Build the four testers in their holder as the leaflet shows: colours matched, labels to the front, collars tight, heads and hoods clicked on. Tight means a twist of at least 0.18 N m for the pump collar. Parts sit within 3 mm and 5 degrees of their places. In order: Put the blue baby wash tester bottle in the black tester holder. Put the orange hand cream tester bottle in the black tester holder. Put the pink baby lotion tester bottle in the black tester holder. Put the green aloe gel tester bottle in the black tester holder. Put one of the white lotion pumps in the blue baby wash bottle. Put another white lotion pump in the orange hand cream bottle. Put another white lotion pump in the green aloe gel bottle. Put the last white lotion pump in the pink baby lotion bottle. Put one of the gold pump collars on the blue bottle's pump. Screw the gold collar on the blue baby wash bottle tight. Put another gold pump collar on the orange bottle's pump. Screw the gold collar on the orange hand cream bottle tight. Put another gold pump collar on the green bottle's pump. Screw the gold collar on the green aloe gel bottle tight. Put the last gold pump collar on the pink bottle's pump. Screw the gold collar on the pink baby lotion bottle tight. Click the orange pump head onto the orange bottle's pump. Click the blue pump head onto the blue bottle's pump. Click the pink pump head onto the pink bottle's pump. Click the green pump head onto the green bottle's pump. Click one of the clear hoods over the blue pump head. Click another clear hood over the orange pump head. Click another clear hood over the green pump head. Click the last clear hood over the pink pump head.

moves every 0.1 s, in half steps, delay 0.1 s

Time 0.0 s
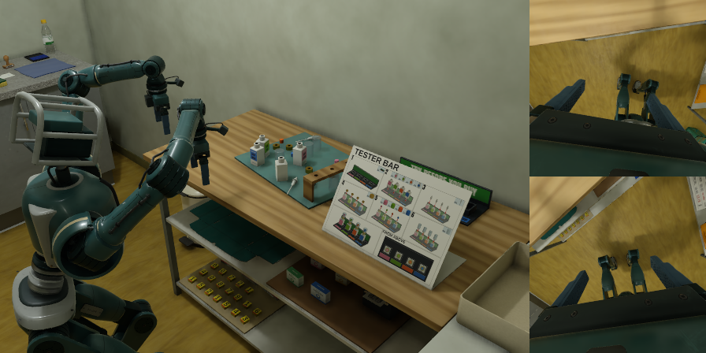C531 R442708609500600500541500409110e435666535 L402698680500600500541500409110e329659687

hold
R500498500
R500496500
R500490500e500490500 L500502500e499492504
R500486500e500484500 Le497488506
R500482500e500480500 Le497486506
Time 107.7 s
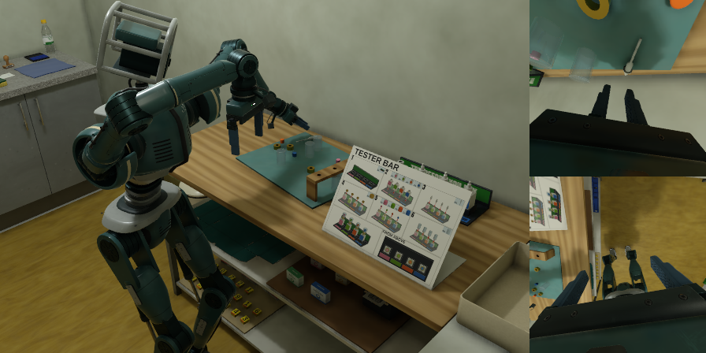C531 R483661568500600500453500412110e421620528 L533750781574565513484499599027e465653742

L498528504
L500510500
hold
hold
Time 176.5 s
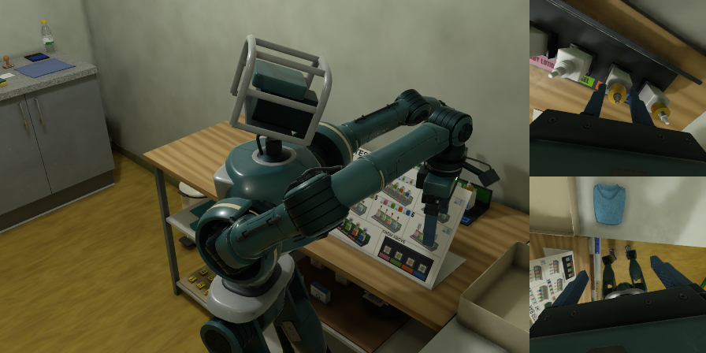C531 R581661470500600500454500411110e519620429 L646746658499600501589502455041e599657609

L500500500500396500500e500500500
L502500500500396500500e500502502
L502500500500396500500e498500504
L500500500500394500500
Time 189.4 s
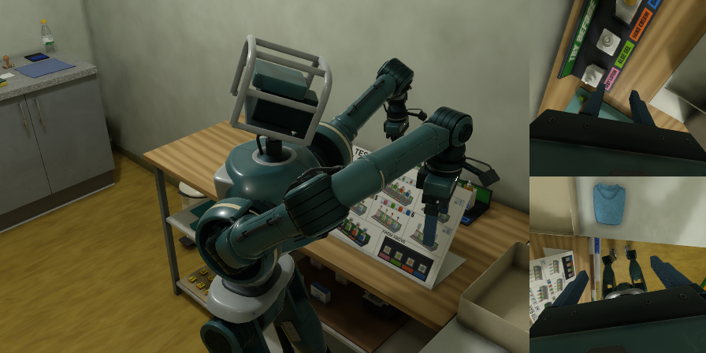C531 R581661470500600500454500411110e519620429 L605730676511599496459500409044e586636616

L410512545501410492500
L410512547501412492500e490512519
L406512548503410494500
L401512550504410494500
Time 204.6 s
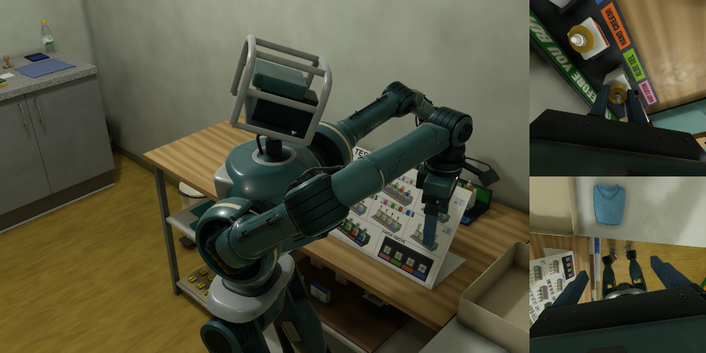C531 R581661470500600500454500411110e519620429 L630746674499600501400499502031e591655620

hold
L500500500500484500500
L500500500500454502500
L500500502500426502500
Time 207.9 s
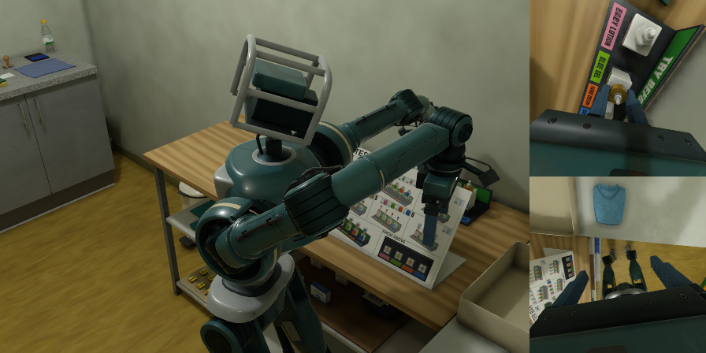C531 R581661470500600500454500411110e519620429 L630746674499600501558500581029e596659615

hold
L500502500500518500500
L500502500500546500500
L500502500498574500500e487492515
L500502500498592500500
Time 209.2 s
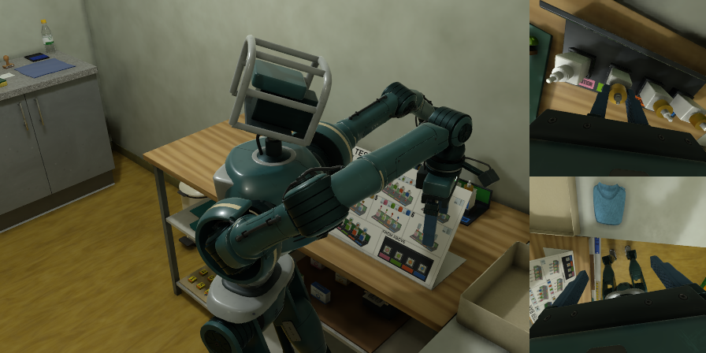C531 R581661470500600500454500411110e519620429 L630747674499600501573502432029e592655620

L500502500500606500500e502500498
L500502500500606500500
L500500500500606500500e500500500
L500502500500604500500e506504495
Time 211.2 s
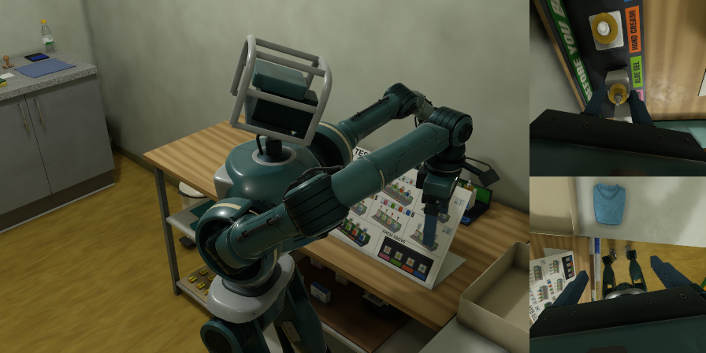C531 R581661470500600500454500411110e519620429 L630747674499600501411500455041e593656618

L500500500500392500500
L500500500500392500500
L500500500500394500500e505504492
L500500500500394500500e500500498
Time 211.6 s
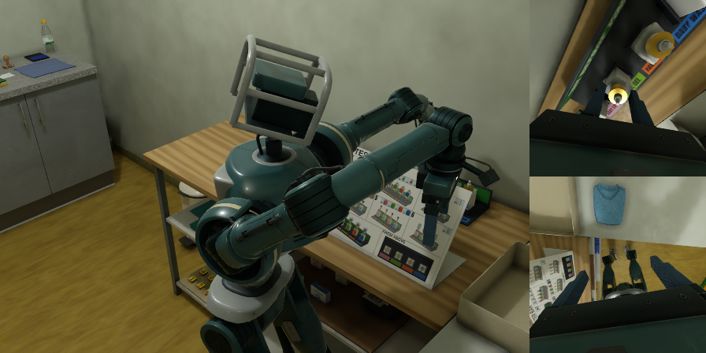C531 R581661470500600500454500411110e519620429 L630747674499600501471501404041e596658615

L500500500500394500500e500500502
L500500500500394502500
L500500500500394502500
L500500500500394500500
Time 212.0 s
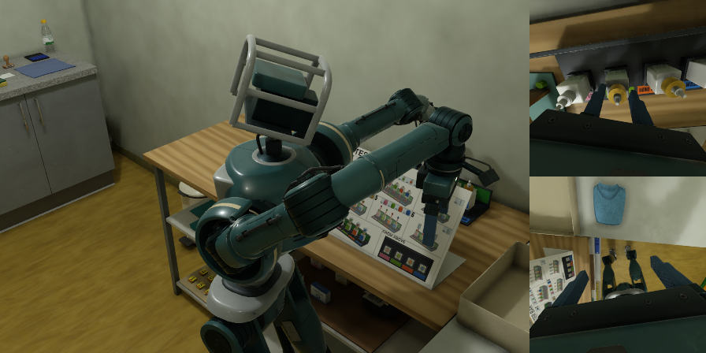C531 R581661470500600500454500411110e519620429 L630747674499600501539501408041e596659615

L500500500500394500500
L500500502500394500500
L500500502500394500500
L500500500500392500500
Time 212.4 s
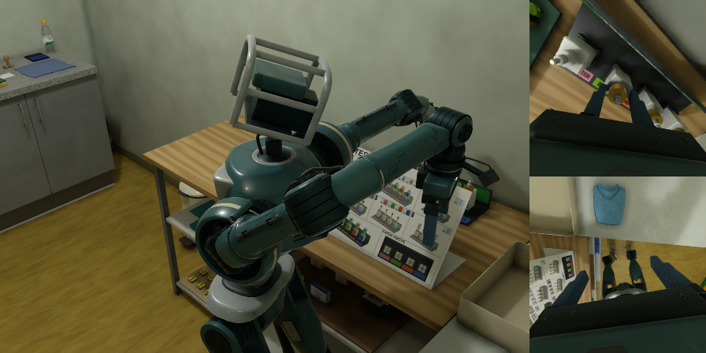C531 R581661470500600500454500411110e519620429 L630747674498600501597502474041e596659615

L500500500500392500500
L500500500502394500500
L500500500502400500500
L500500500500414500500
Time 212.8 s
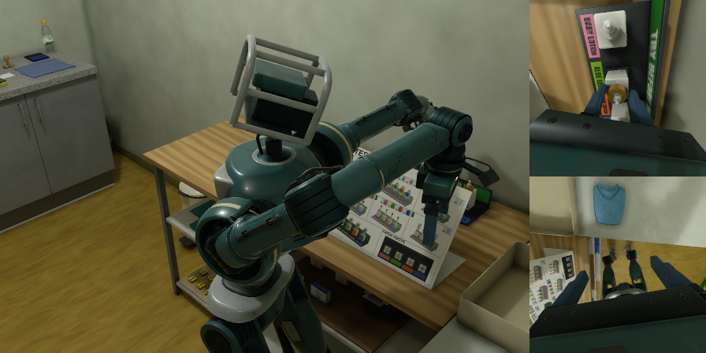C531 R581661470500600500454500411110e519620429 L630747674499600501585501552041e596659615

L500500500500440500500
L500500500500472500500
hold
hold
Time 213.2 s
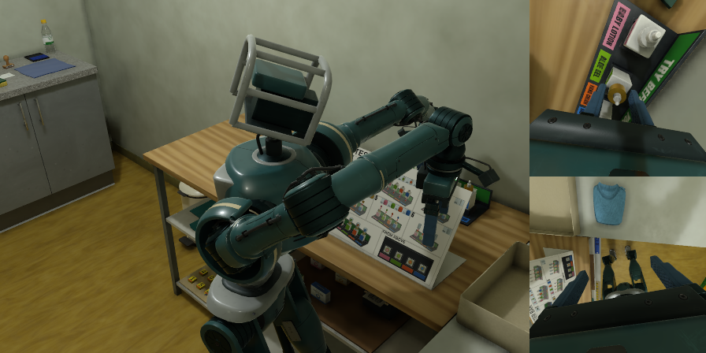C531 R581661470500600500454500411110e519620429 L630747674499600501553500585041e596659615

L500502500500502500460
hold
L500500500
hold
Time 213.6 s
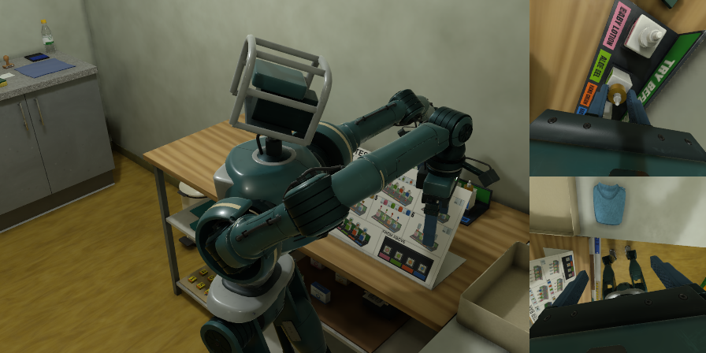C531 R581661470500600500454500411110e519620429 L630747674499600501554500584029e596659615

L500500500500504500500e493494507
L500500500500530500500e491492509
L500500500500562500500
L502500500500586500500
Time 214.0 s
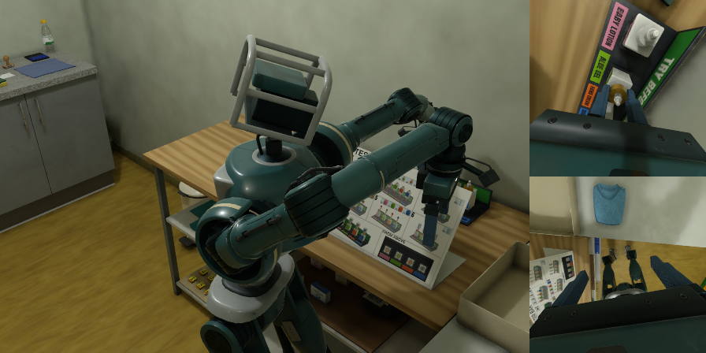C531 R581661470500600500454500411110e519620429 L630747674499600501561500579028e595658616

L502500500500600500500
L500500500498606500500
L500500500498606500500
L500500500500606498500
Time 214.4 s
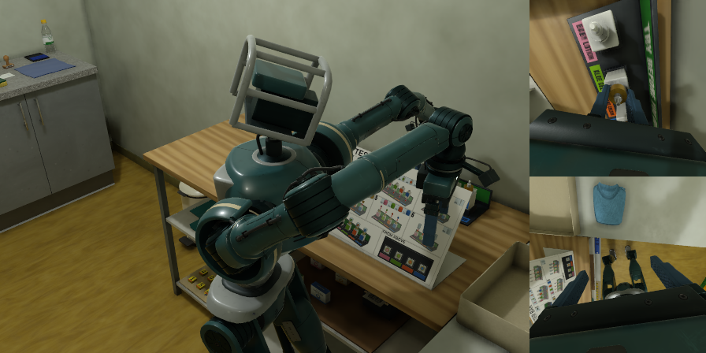C531 R581661470500600500454500411110e519620429 L630747674498600501596501529028e593657618

L500500500500606498500
L500500500500606500500e500500502
L500500500500608500500e504502496
L500500500500606500500e504502496
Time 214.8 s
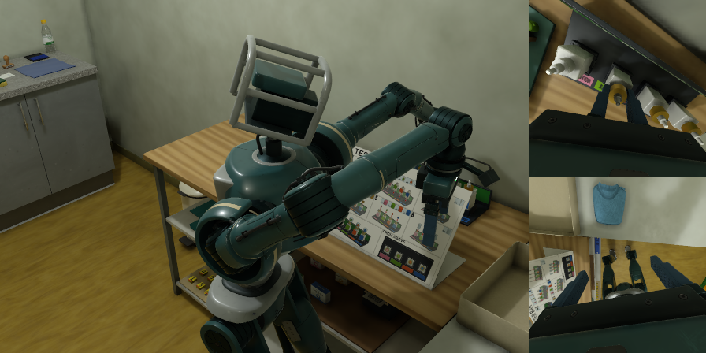C531 R581661470500600500454500411110e519620429 L630747674499600501582501443028e591656620

L500500500500606500500
L500500500500608500500e498498502
L500500500500608500500e502500496
L500500500500606500500e504502496
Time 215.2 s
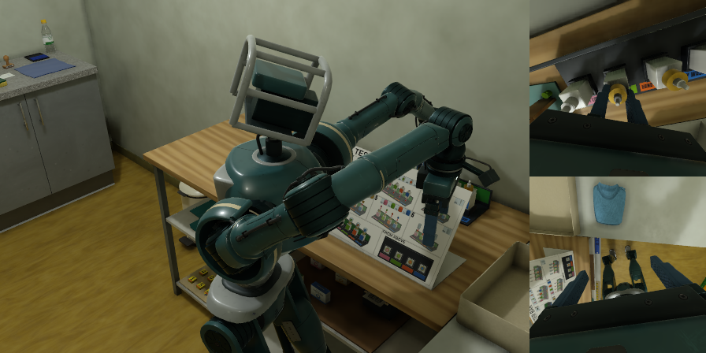C531 R581661470500600500454500411110e519620429 L630747674499600501515501401028e591655620

L500500500500606500500
L500500500500606500500e500498498
L500500500500608498500e504500496
L500500500500610500500
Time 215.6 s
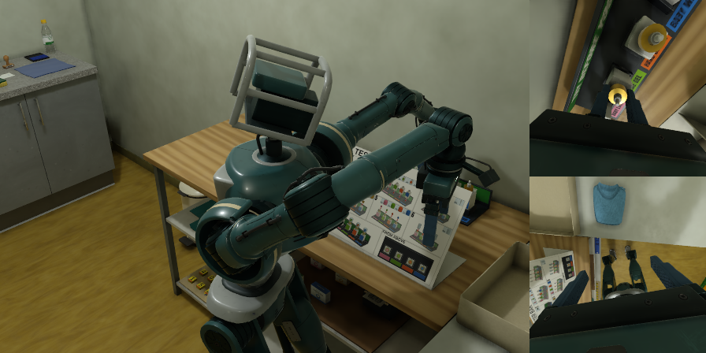C531 R581661470500600500454500411110e519620429 L630747674499600501440500420028e591655620

L500498500500608500500e500498498
L500498500500596498500
L500500502500578500500
L500500500500546500500
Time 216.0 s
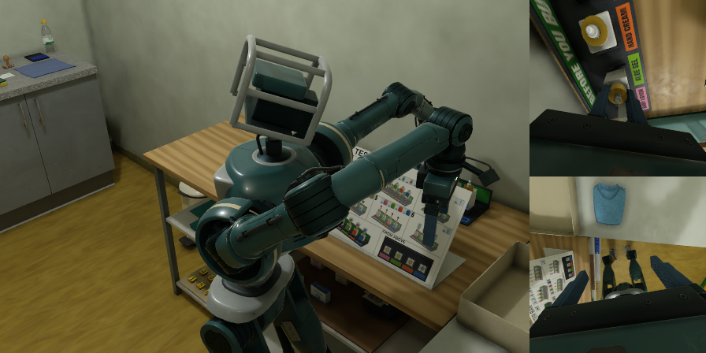C531 R581661470500600500454500411110e519620429 L630747674499600501401499484028e591655620

L500500500500518500500
hold
hold
hold
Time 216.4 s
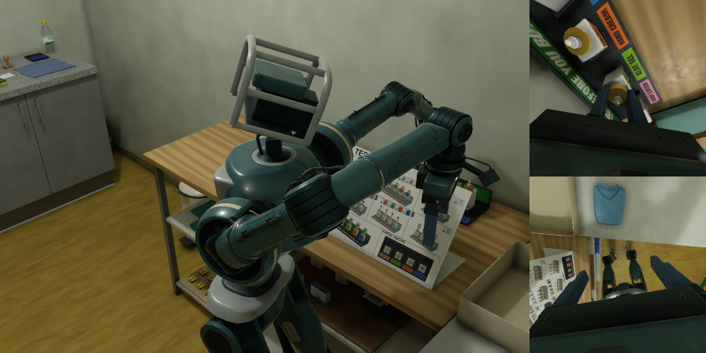C531 R581661470500600500454500411110e519620429 L630747674499600501400499504029e591655621

L500500500500496500500
L500500500500492500511
L500500500500492500500
hold
hold
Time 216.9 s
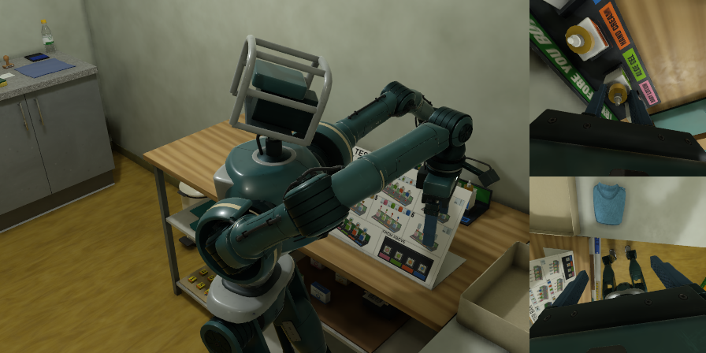C531 R581661470500600500454500411110e519620429 L630747674499600501400499499040e591655621

hold
hold
L500480500
L500460500500498500504
L496452502500480500500e508474481
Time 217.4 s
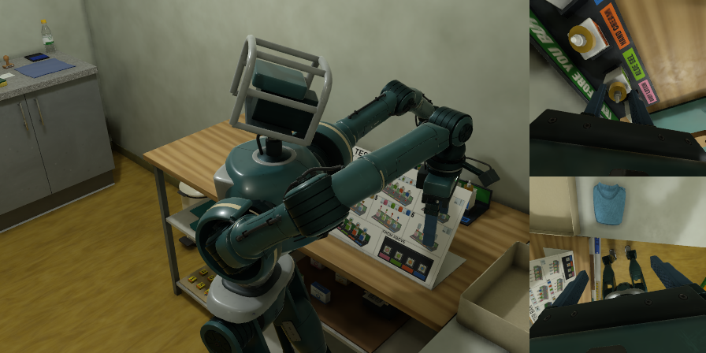C531 R581661470500600500454500411110e519620429 L630744674499600501400499499040e591654620

L487452507500458500500e512478475
L473458514500436500500
L460466519500422500500
L450478524500416500500
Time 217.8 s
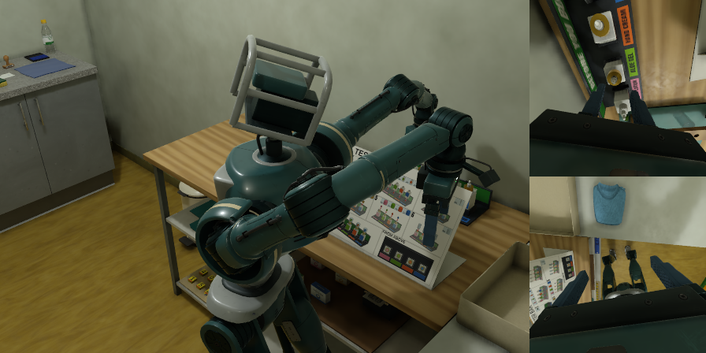C531 R581662470500600500454500411110e519620429 L625734676499600501407500463044e592648616

L450488524500416500500
L448498526500416500500
L448502526500418502500
L448508524500424502500
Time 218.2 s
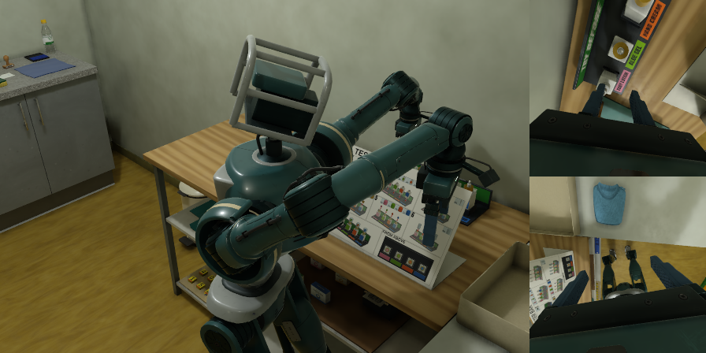C531 R581661470500600500454500411110e519620429 L614732681499600501448501414044e591645616

L454514522500434500500
L464522517500448500500
L477524510500464500500
L492516503500482500500
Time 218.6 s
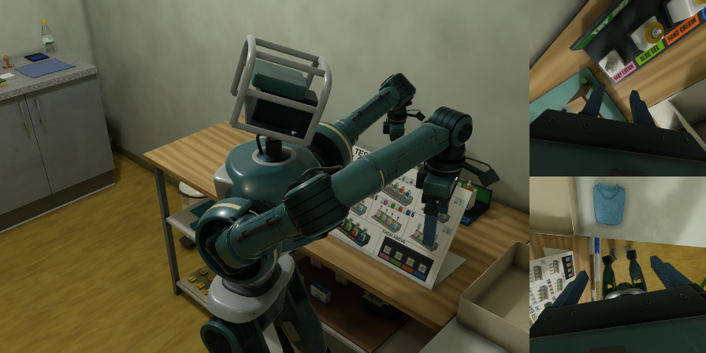C531 R581661470500600500454500411110e519620429 L605736686499600501491501400044e590648619

L498506502500494500500
hold
hold
B499500500
B495502500
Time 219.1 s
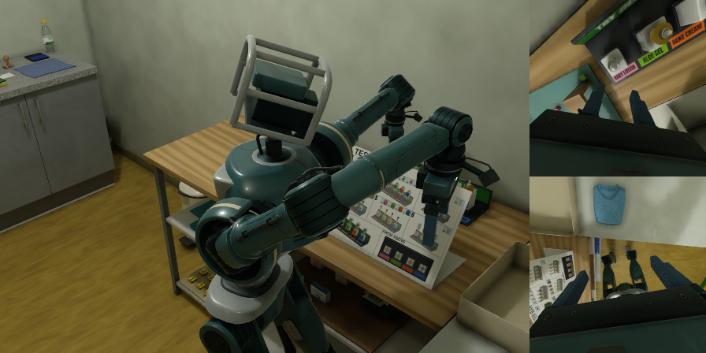C531 R581661470500600500454500411110e519620429 L605737686499600501497501400044e590649620

B486505500
B476508500
B466511500
B458514500
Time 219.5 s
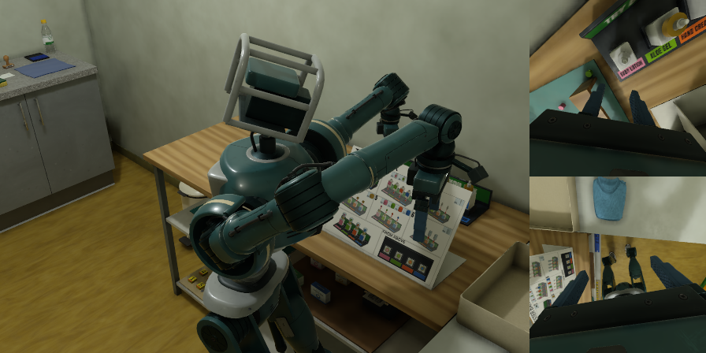C531 R575662475500600500454500411110e514620433 L600737692499600501496501400044e586649624

B451516500
B444518499
B440519499
L498500500 B438521500
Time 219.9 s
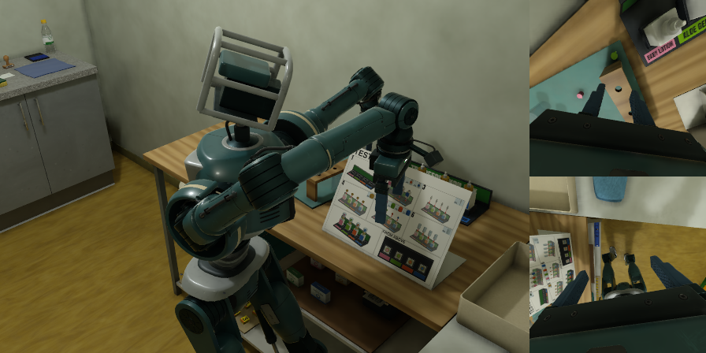C531 R559662492500600500454500411110e499620448 L583737708499600501496501400044e571649639

B436521500
B437521499
B439520499
B443519500
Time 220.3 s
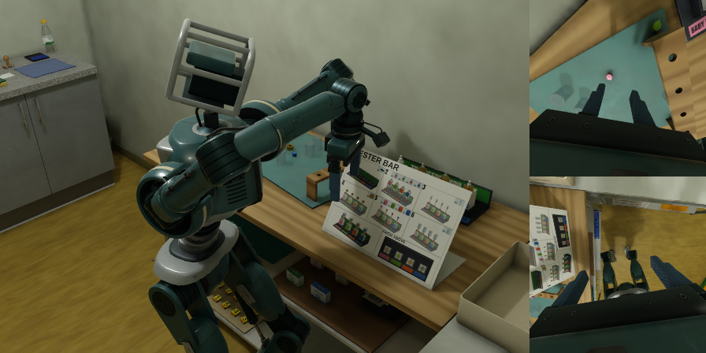C531 R538661513500600500454500411110e478620469 L563737729499600501496501400044e550649660

B447517500
B453515500
B461513500
B470510500
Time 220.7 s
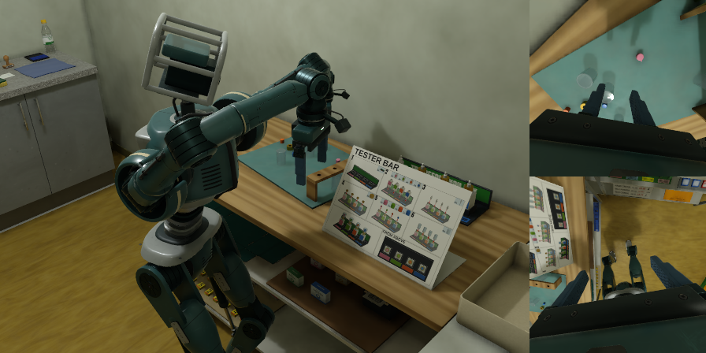C531 R523661529500600500454500411110e461620487 L548737744499600501496501400044e533649678

B479507499
B489504500
hold
hold
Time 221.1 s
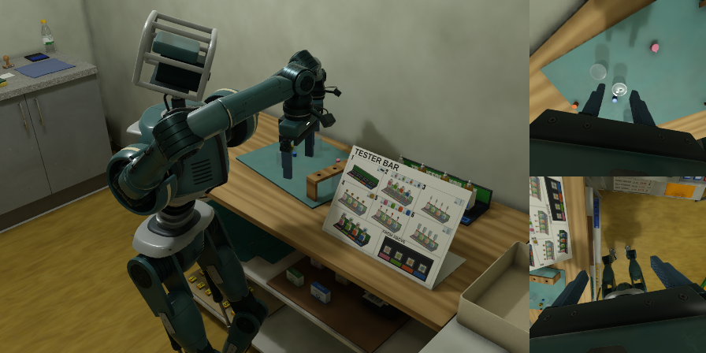C531 R516661536501600500454500411110e454620495 L541737752499600501496501400044e526649685

hold
hold
hold
hold
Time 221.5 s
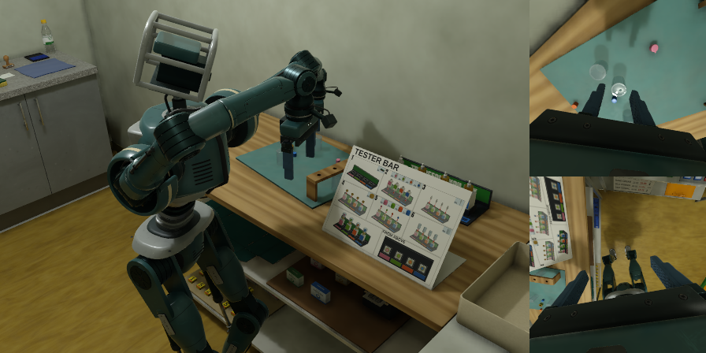C531 R516661536500600500454500411110e454620495 L541737752499600501496501400044e526649685

L500500500
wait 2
L485508509500482500500
L467518515500462500500
L454526522500442500500e482510525
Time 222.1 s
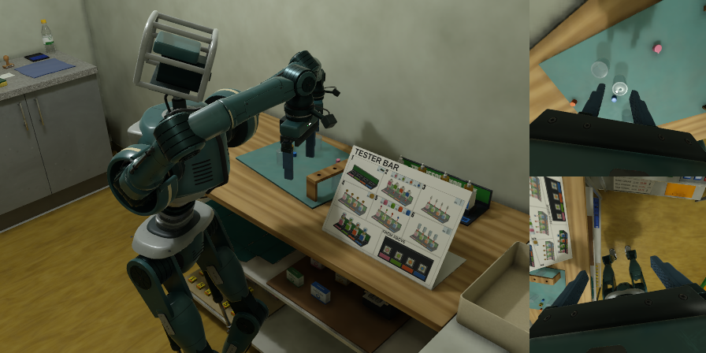C531 R516661536500600500454500411110e454620495 L539738753499600501506501400044e526650686

L450530526500426500500e480516528
L450530526500416500500e477518530
L450530526500412500500e478520528
L450532526500412500500e478524528
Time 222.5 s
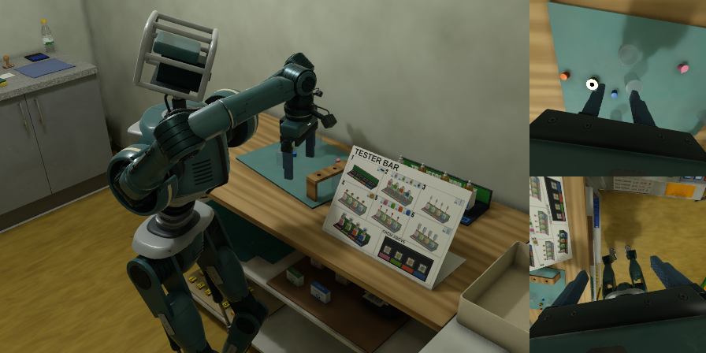C531 R516661536500600500454500411110e454620495 L528744759499600501558501419044e522653691

L450534526500414500500e476524526
L454534522500420500500e476526528
L458534521500428500500
L466534517500444502500
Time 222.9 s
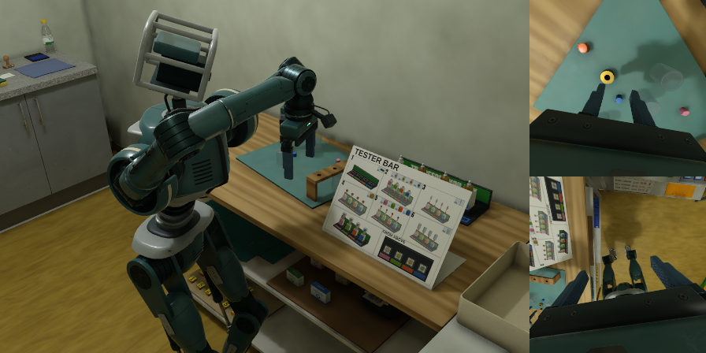C531 R516661536500600500454500411110e454620495 L518752764499600500595501468044e517658698

L477530512500462500500e476516518
L490518505502480500500
L498506500
hold
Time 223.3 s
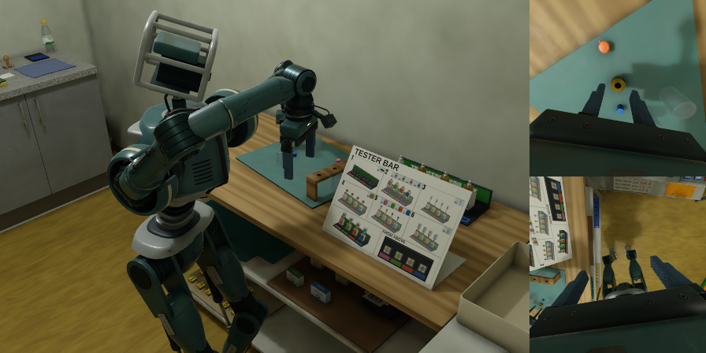C531 R516661536500600500454500411110e454620495 L513757766498600501600502493044e513662702

hold
hold
L500522500
L500540500
L500542502
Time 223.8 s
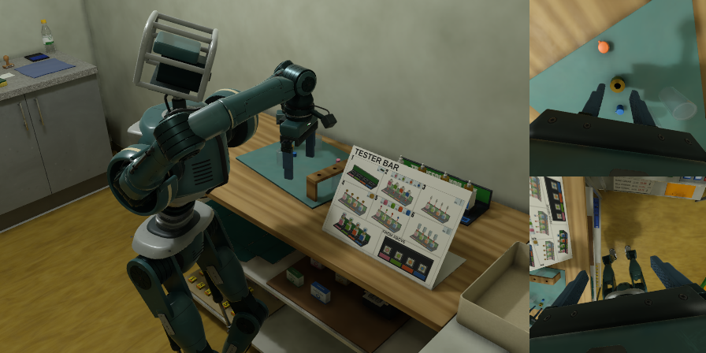C531 R516661536500600500454500411110e454620495 L513757766498600501600502492044e512663702

L500532500
L500522500
L502514500
L500508500
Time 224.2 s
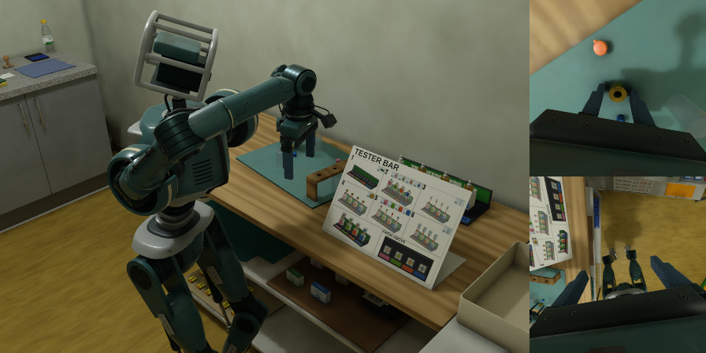C531 R516661536500600500454500411110e454620495 L513766766498600501600502492044e509668704

hold
hold
L500500500500500500460
L500500500500500500460
